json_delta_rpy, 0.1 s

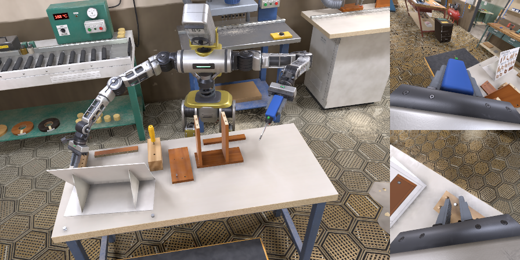R 514 -673 46, 49 -28 -82, -51 -86 0, 20. L 501 337 406, 82 -40 -41, -43 -90 1, 42. Base. Camera 1645 189 1194, -78 -13 -62, -12 99 -7

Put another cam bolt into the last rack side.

{"right": {"grip": 0.04}, "left": {"grip": 0.29}}
